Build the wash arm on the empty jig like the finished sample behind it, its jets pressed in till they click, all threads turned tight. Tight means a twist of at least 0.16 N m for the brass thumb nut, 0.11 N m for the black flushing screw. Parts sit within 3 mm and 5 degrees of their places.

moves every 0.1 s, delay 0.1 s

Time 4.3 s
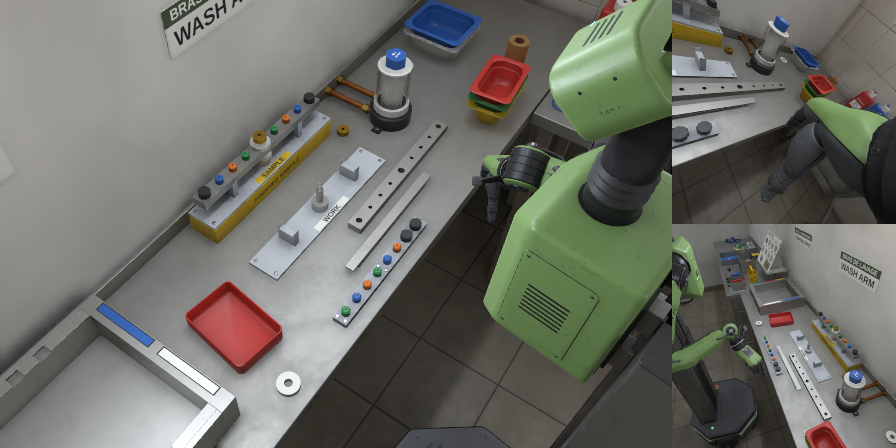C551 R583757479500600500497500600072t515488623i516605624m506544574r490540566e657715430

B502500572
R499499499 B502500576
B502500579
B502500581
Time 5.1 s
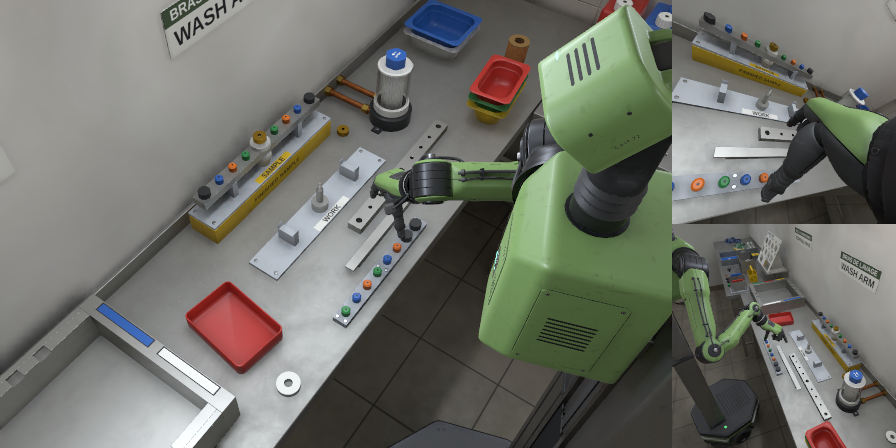C551 R529757464500600500452500588072t515488623i516605624m506544574r490540566e617715453

B502500582
B502500580
B502500577
B502500573
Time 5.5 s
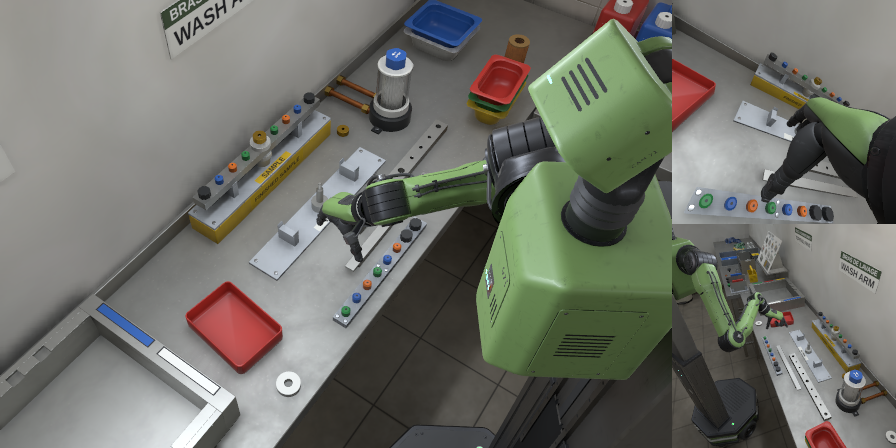C551 R505757447500600500432500573072t515488623i516605624m506544574r490540566e593715458

B502500569
B502500564
B502500558
R501500500 B502500552
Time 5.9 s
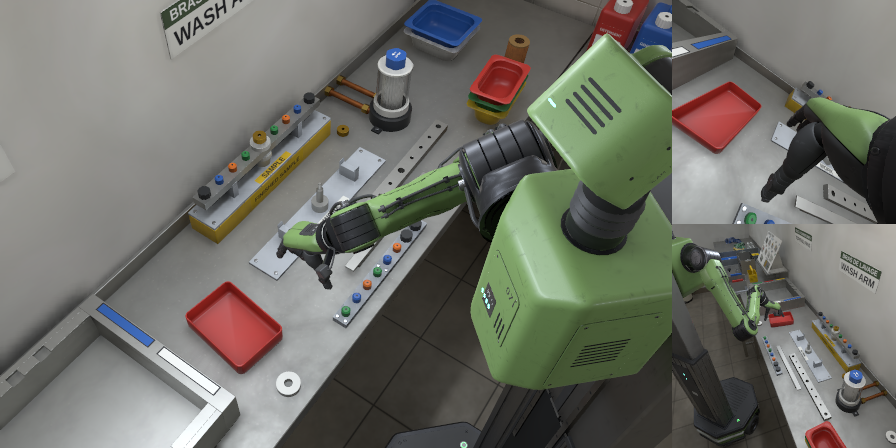C551 R488757429500600500419500558072t515488623i516605624m506544574r490540566e572715457

B501500545
B501500538
B501500530
B501500523
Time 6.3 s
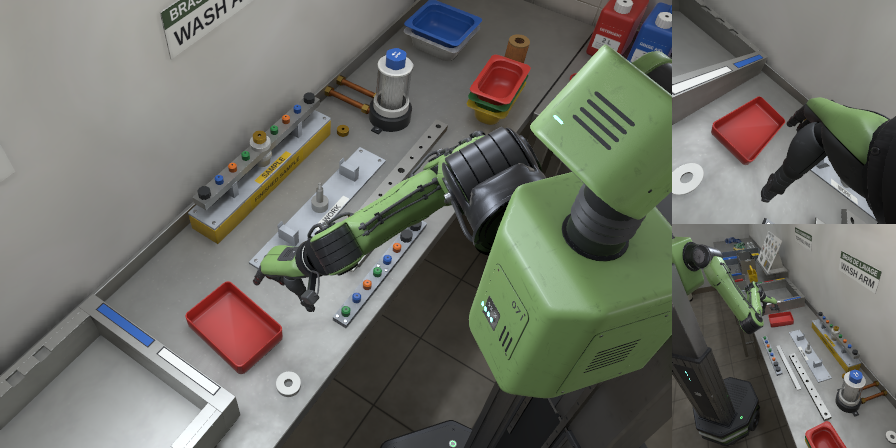C551 R480757416500600500412500547072t515488623i516605624m506544574r490540566e559715454

R500500501 B500500515
R501500501 B500500507
hold
hold
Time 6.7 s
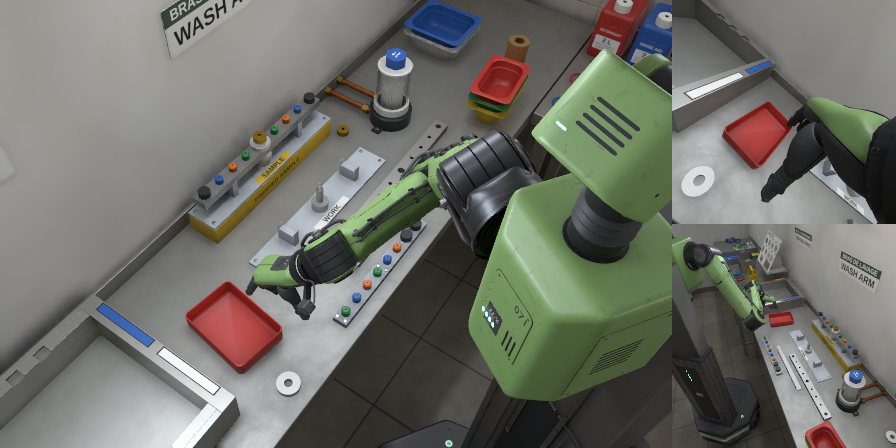C551 R478757412500600500410500544072t515488623i516605624m506544574r490540566e554715453

hold
hold
R502504497497499502500t500505501i500495501
R504508493493498503500t500512501i500489501
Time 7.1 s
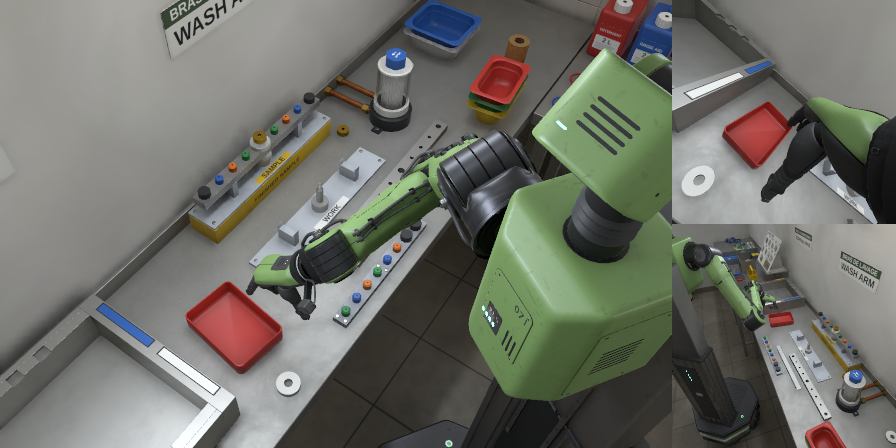C551 R478757412500600500410500544071t515488623i516605624m506544574r490540566e554715453

R506511491490497504500t500512501i500488501
R506512489488495505500t500513500i500487500
R506514488487493506500t500505500i500494500
R506515487486493505500t500506500i500495500
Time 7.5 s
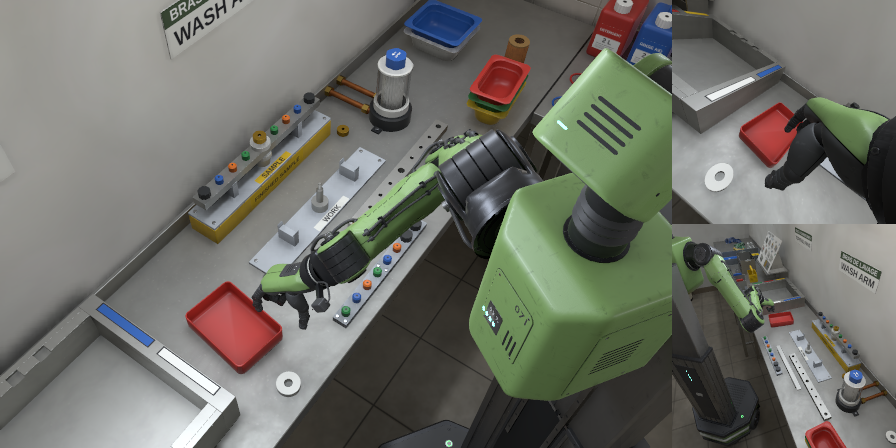C551 R481762407493599484408500538049t515503624i516590625m506544574r490540566e559711457

R507516486485493505500t500505500i500495500r500500499
R507516486485493505500t500512500i500489500m500500498r500500497
R507516487485495505500t500501500i499500500m501500500r501500500
R507515487485498504500m500500501r500500501
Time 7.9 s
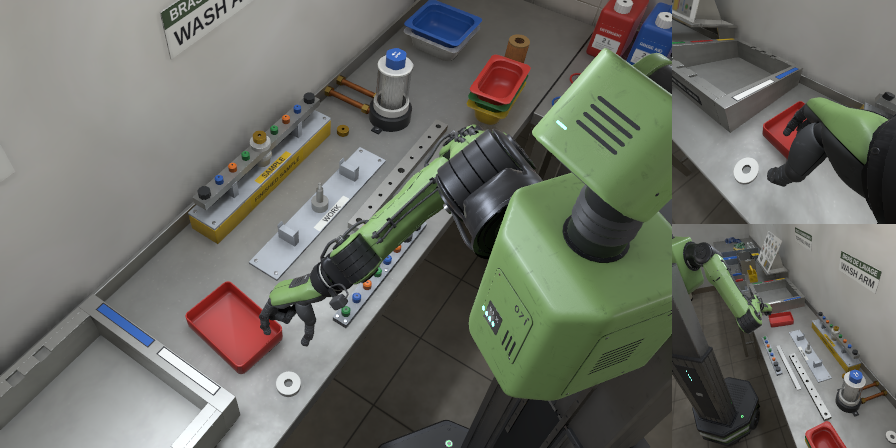C551 R483769401489592463404500528036t515511624i516581625m506544573r490540565e566707460

R506514488487499504500
R505513489489500503500
R504511491490501503500
R504509493492501502500
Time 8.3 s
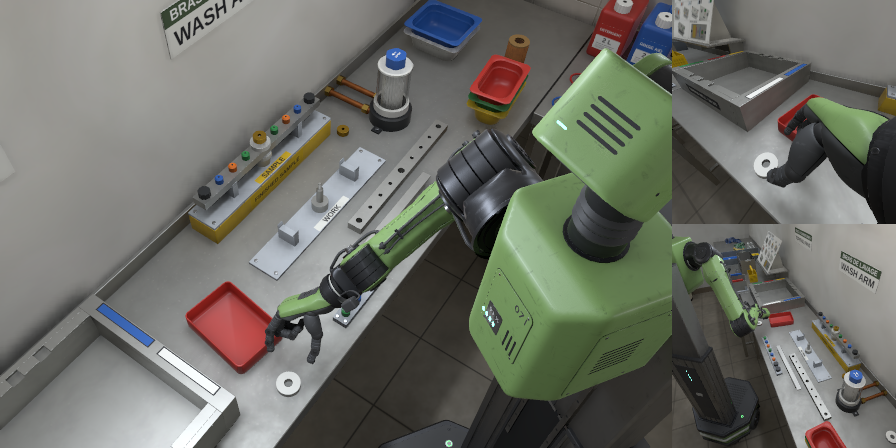C551 R485774395485583447404500528042t515507624i515586625m506544575r490540566e573710455

R503507495494501502500
R502505496496501501500
R501502497
R500500499499500500500
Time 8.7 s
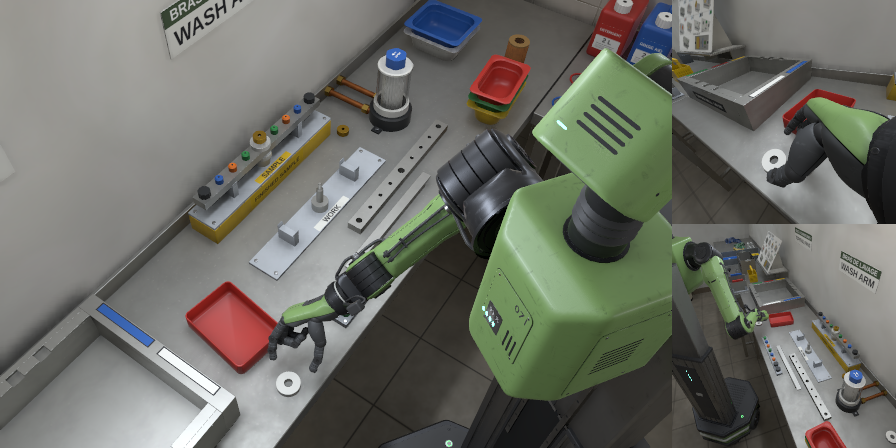C551 R486777393482578440404500529043t515507624i515586625m506544575r490540566e576712451

R500500500
hold
R500501499500501500500
R498507494500502500500
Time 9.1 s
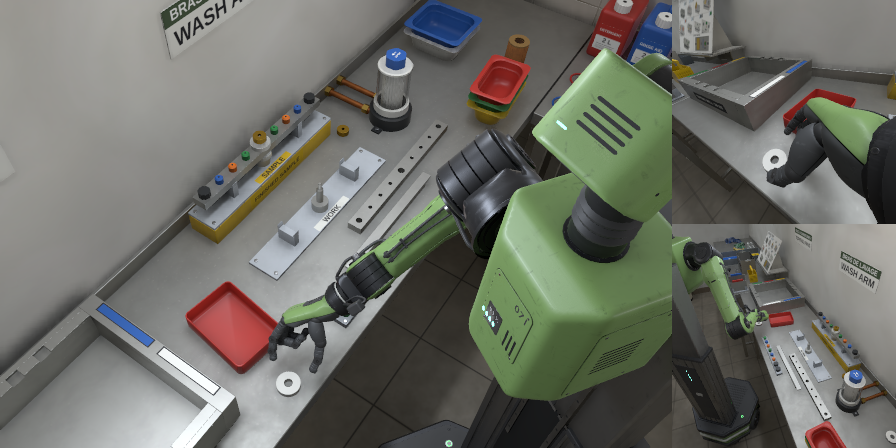C551 R486777393482578440404500529043t515507624i515586625m506544575r490540566e577713451

R495514489500504500500
R495518488500504500500
R496519490500503500500
R498517495
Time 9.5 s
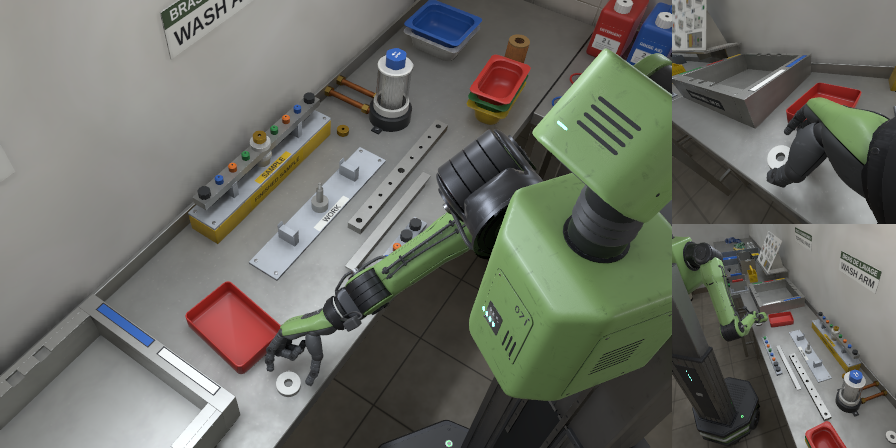C551 R485783388479578441406500534043t515507624i515586625m506544575r490540566e579719443

R499513499500501500500
R500511500
R500509500
R500505500
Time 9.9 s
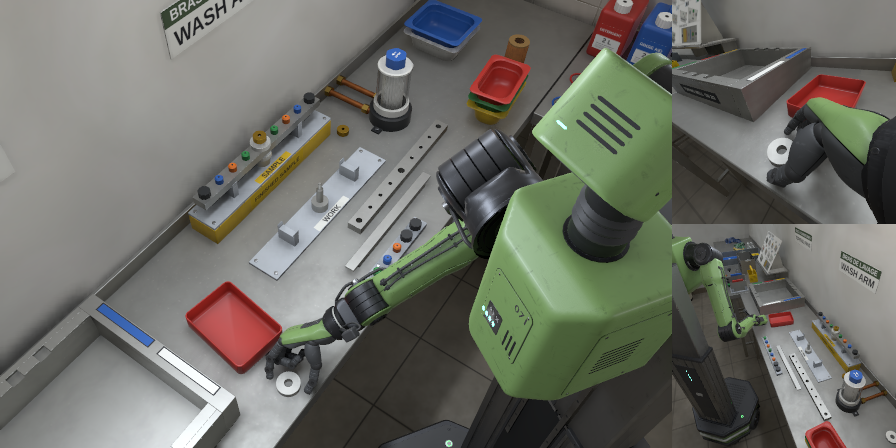C551 R484789388478577441406500535043t515507624i515586625m506544575r490540566e579722437

hold
Rt499500500
hold
Rt499504500i500495500
Rt499505500i500494500
hold
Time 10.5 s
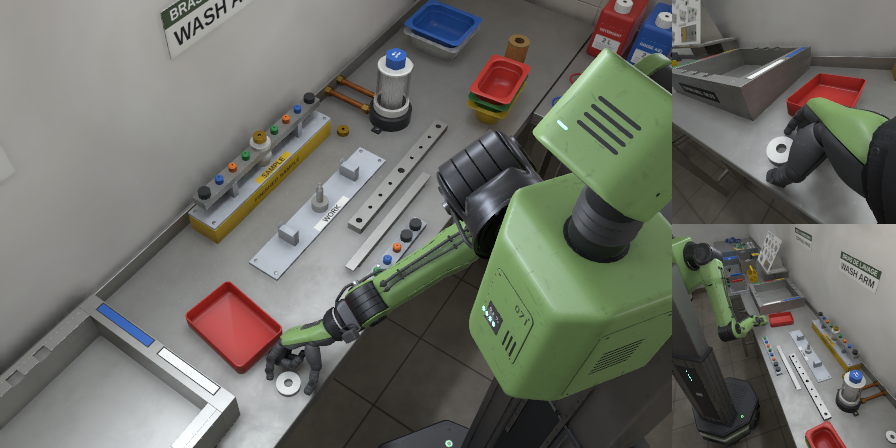C551 R484789388478577441406500535041t516508624i515585625m506544575r490540566e579723436

R499501501t499504500i500495500
Rt499504500i500495500
Ri500495500
Rt499504500i500495500
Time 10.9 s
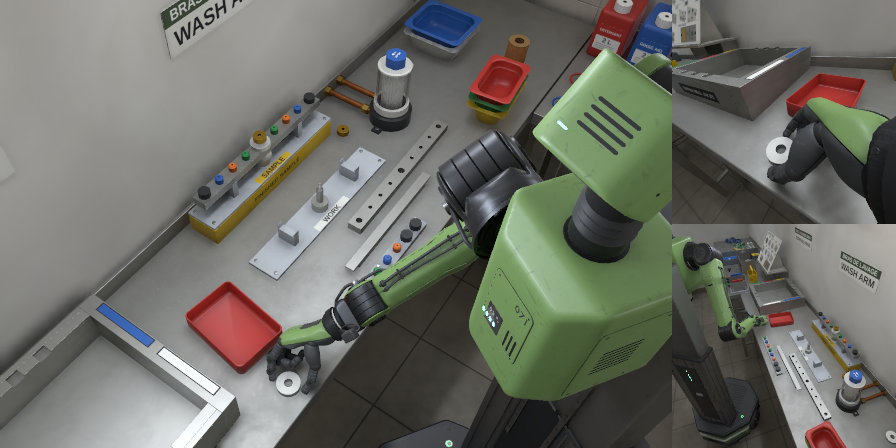C551 R484789388478577441406500535034t516512624i515579625m506544575r490540566e578723437

Rt499504500i500495500
Rt499504500i500495500
Rt499504500i500495500
Rt499501500i500499500
Rt499509499i500492499m500500498r500500498
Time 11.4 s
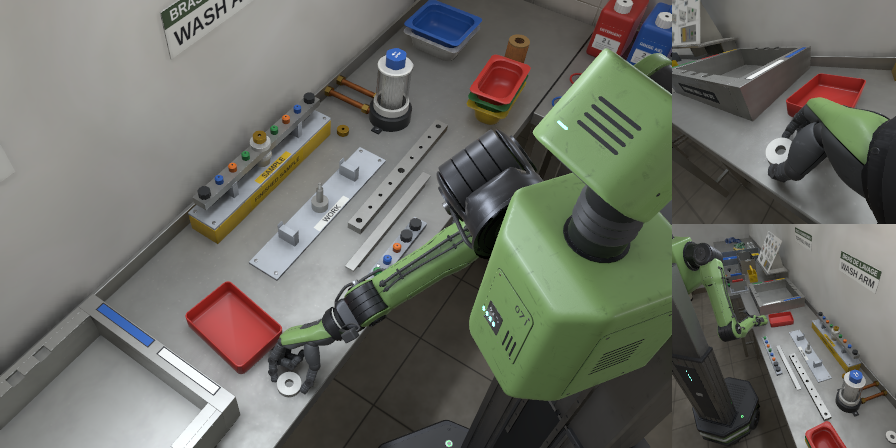C551 R484789388477577441406500535030t516514625i515574626m506544575r490540566e578723437

Rt500518497i501484496m500500497r500500497
Rt500523496i502479495m500500497
Rm500500497r500500497
Rt500523495i502479494m500500497r500500497
